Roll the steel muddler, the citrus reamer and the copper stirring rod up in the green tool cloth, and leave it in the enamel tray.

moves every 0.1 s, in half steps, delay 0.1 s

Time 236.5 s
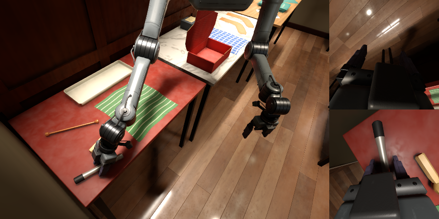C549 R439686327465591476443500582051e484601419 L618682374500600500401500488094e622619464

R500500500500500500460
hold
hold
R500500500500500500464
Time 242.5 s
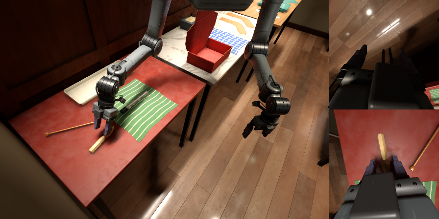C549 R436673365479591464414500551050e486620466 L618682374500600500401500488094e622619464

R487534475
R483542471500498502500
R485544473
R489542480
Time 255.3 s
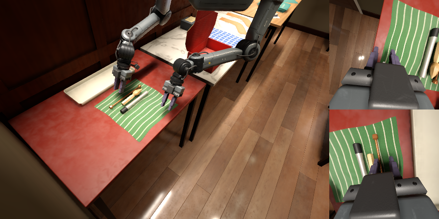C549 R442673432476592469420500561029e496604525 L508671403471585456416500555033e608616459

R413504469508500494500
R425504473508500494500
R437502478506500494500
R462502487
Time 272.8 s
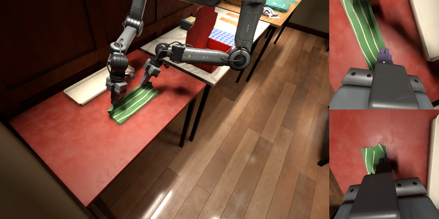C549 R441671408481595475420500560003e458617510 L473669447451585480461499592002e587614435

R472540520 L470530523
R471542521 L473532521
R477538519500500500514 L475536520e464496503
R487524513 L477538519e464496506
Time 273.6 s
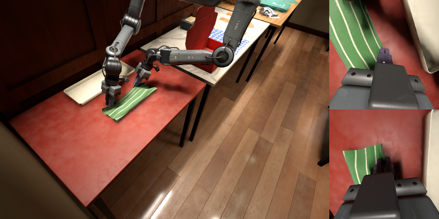C549 R432683414481595475420500560017e454617515 L462682456452585480461499592002e572614439

hold
hold
hold
hold
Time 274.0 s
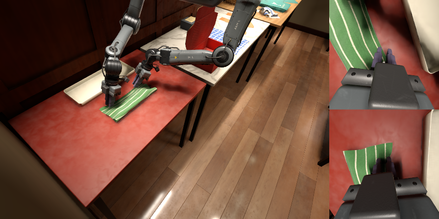C549 R432683414481595475420500560017e453617515 L462682455451585480461499592016e572614439

R486506511 L484508512
R473510521 L468510525
R468494525 L468486527
R477472517 L485458514500500500540
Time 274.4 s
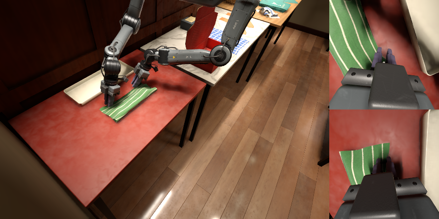C549 R430684416481595475420500560017e453617517 L458684458452585480461499592016e568614441

R500454507 L520442487499498498540
R519446504 L551438468501494497540
R534460505 L579456456502492496540
R545480507 L592476447502490496540
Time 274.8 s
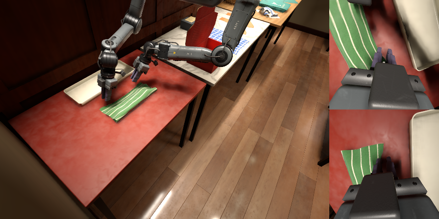C549 R428675419481595475420500560017e456618519 L461672457453586479459499591023e573614440

R552492508 L597486444502488496540
R553498509500502500540 L597486444502488496540
R551500510500500500540 L596486442501490494538e594494500
R551502510500500500540 L594486444501490494500e591492509
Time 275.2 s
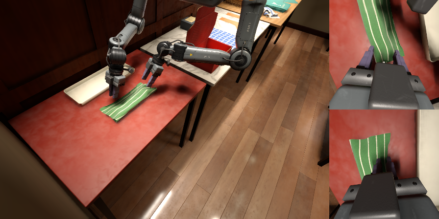C549 R438672420481595475420500560017e459619523 L479668446456587478453499588057e594615437

R554502511500500500540 L594486444502490496500e590494524
R555502513500500500540 L595486445502490496500e588494539
R555502513502500499540 L595484445502488496500e578494553
R553502514502500499540 L593484445502488496500e564496564
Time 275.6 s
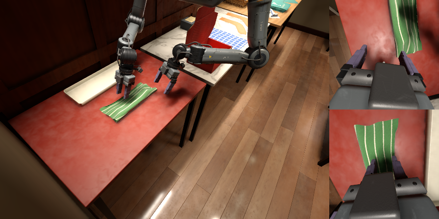C549 R451672423481595475420500561052e459619526 L503664432461589476446499584094e614614443

R552504512500500500531 L589486447501490494500e547498572
R547502511 L581488452501490494500e529500569
R528502506 L548494470e511502540
R508500502 L514498489e500502512
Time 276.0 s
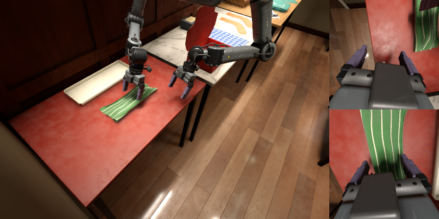C549 R463673426481595476420500561094e457619528 L523661421466591475439499580094e625613458

Le497500499
hold
R500504500 L500500500
R496518493
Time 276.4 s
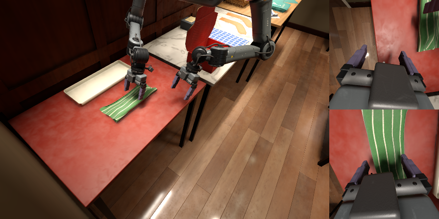C549 R463673426481595476420500561094e457619528 L524660420467591475439499579094e626613459

R493532488
R494538490
R497540495
R500540500
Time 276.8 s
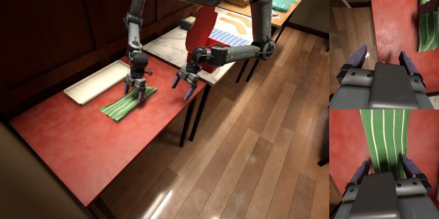C549 R462679424481595476420500561094e455618526 L525660420467591474439500579094e626613459

R500536500
R500522500
hold
hold
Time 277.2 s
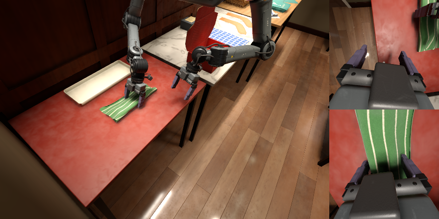C549 R462686424481595476420500561094e453618524 L525660420467591474439500579094e626613459

R498500501500500500460
R500500500500500500460
R500500500500500500460
hold
R500500500500500500460
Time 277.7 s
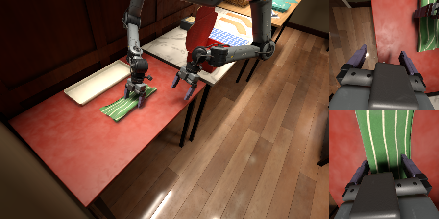C549 R462686424481595475420500561094e453618524 L525660420467591474439500579094e626613459

R500500500500500500490
R500500500500500500490
R500500500500500500490
R500500500500500500490
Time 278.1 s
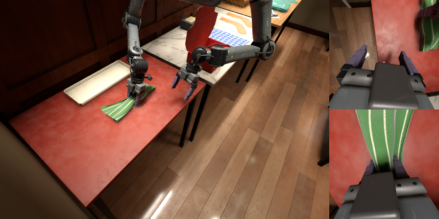C549 R462686424481595475420500561050e453618524 L525660420467591475439500579094e626613459

R500500500500500500490
hold
R500502500500500500490
R500502500500500500490
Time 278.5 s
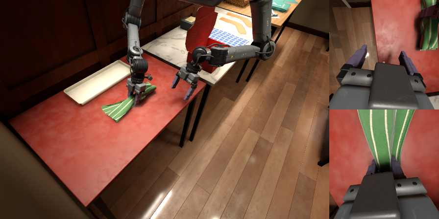C549 R462686424481595475420500560040e453618524 L525660420467591475439500579094e626613459

R498502501500500500490
R499502503500500500490
R499502503500500500490
hold
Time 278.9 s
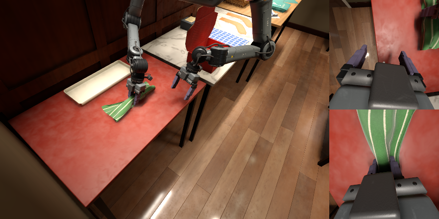C549 R462686424481595475420500561034e453618524 L525660420467591474439500579094e626613459

hold
hold
hold
R501488502
R499470503
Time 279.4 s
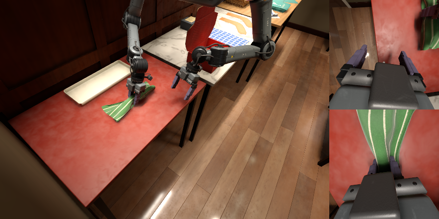C549 R462686424481595475420500561034e453618525 L525660420467591474439500579094e626613459

R496446500
R492432503500500500490
R485424510500500500490
R475424520500500500490
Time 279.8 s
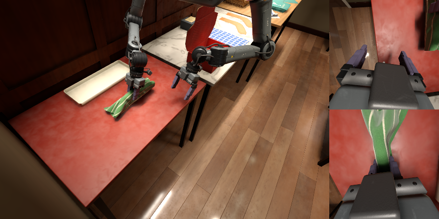C549 R461675425481595475420500561031e456619527 L525660420467591475439500579094e626613459

R454440536
R435462547
R423480555
R422494556
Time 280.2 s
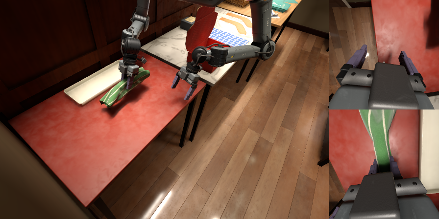C549 R452663432482595475420500560030e467621534 L525660420467591475439500579094e626613459

R420500557
R421500559
R424504556
R430512553e527500490
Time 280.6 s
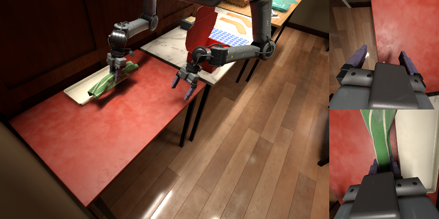C549 R435662445482595475420501560030e479621539 L525660420467591475439500579094e626613459

R439524543
R450536533
R463544528
R469544526
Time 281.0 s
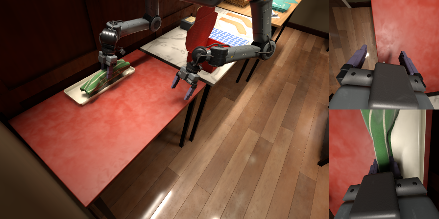C549 R423666454481595475420500560030e481621539 L524660420467591475439500579094e626613459

R470536523
R472528520
R474522519
R475520520
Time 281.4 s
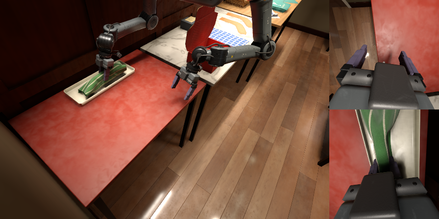C549 R415676460481595475420500560030e477620544 L525660420467591475439500579094e626613459

R477518519
R479516515502500499516
R488508507
R497504502
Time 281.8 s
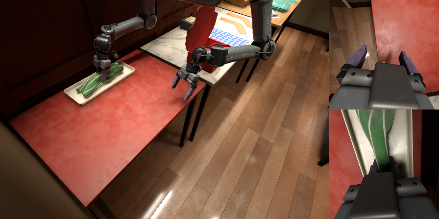C549 R410680463481595475420500560030e474620544 L525660420467591475439500579094e626613459

hold
hold
hold
hold
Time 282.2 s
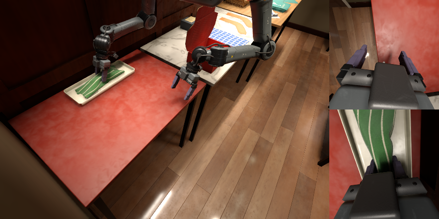C549 R409681464482595476420500560046e474620544 L525660420467591475439500579094e626613459

hold
hold
hold
hold
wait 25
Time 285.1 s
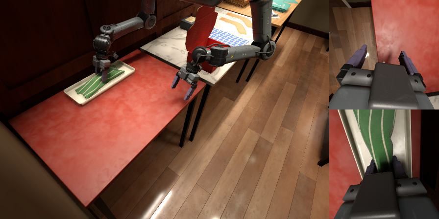C549 R409681464482595476420500560046e474620544 L525660420467591475439500579094e626613459

hold
hold
hold
hold
hold
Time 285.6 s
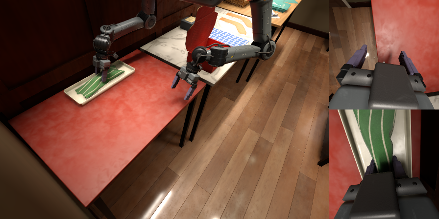C549 R409681464482595476420500560046e474620544 L525660420467591475439500579094e626613459

hold
hold
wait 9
R500474500
R503446498500500500540
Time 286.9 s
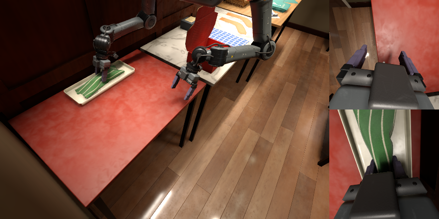C549 R409681464482595476420500560046e474620544 L525660420467591475439500579094e626613459

R516434488500500500540
R530436477500500500540
R553452460501500502540
R571474444501500502534
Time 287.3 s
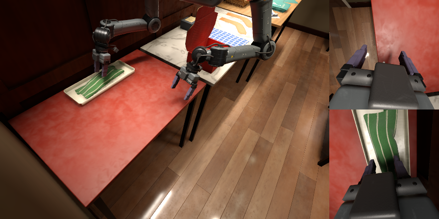C549 R412667462481595475420500560061e483622534 L525660420467591474439500579094e626613459

R581486440
R582488439
R583488437
R581488438499500498500
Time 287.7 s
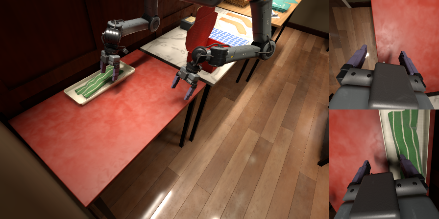C549 R429663449480595476420499561092e479621539 L525660420467591475439500579094e626613459

R574490445
R563492454
R537494472
R513498490
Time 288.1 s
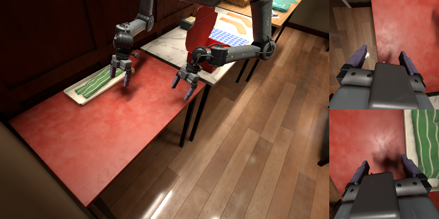C549 R445661437481595476421499561094e471621536 L525660420467591474439500579094e626613459

hold
hold
hold
hold
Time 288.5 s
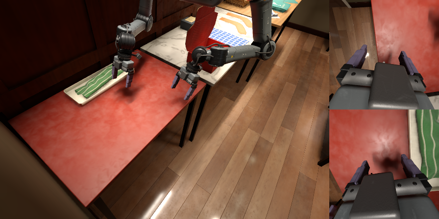C549 R447660436481595476420500561094e470621535 L525660420467591474439500579094e626613459

hold
hold
hold
hold
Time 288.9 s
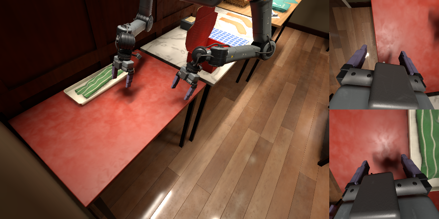C549 R447660436481595475420500560094e470621535 L525660420467591475439500579094e626613459

hold
hold
hold
hold
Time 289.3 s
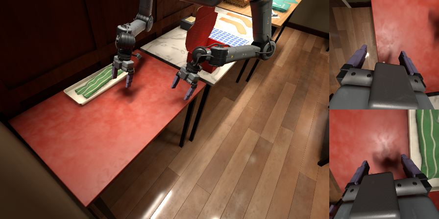C549 R447660436481595475420500560094e470621535 L525660420467591475439500579094e626613459

done
